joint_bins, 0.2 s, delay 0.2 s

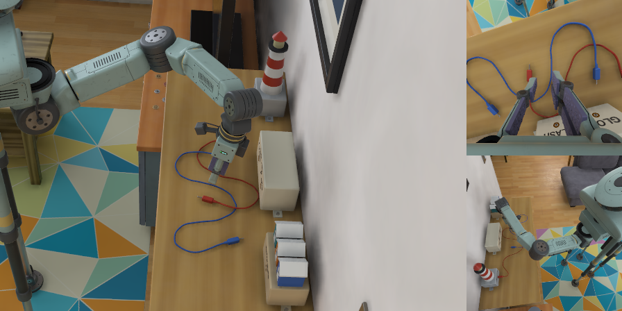R joints -9 108 80 85 65 109 133, 630 -294 74, -15 10 -98, 56 83 0, 27. Torso joints 578. Base. Camera 208 -1338 1287, 28 64 -71, 94 -32 9

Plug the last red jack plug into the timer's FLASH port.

132 126 131 127 130 127 128 57 128 128 128 128
